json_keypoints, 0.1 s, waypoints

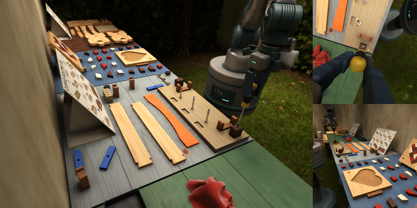R 466 217 238, 0 -1 -100, -93 36 -1, 31. Base. Camera 1156 344 597, -62 -53 -58, -66 75 3
{"arm": {"points": [466.1, 218.1, 358.5, 490.1, 208.1, 238.6, 442.7, 226.2, 238.3]}, "base": [0.0, 0.0, 0.000]}

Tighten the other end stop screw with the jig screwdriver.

{"arm": {"points": [467.6, 218.8, 356.5, 487.0, 208.0, 236.6, 449.8, 229.2, 236.3]}, "base": [0.7, -0.3, 0.000]}
